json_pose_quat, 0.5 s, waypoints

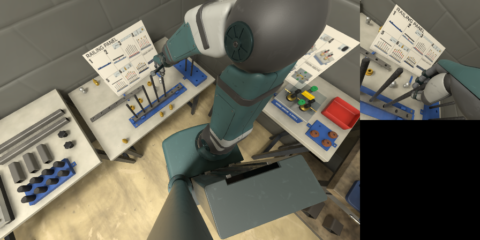R 479 116 261, 0 0 -100, 97 23 0, 3, tips 15 37 124, 24 55 125, 7 55 126. Base. Camera -6 157 814, 35 -10 -93, -28 -96 0
{"arm": {"position": [0.479, 0.116, 0.261], "rotation": [0.000, -0.619, -0.785, 0.000], "gripper": 0.003, "thumb": [0.015, 0.037, 0.124], "index": [0.024, 0.055, 0.125], "middle": [0.007, 0.055, 0.126]}, "base": [0.000, 0.000, 0.000]}

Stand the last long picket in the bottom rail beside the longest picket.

{"arm": {"position": [0.479, 0.116, 0.253], "rotation": [0.001, -0.619, -0.785, 0.001], "gripper": 0.001, "thumb": [0.015, 0.049, 0.121], "index": [0.023, 0.050, 0.123], "middle": [0.006, 0.047, 0.121]}}
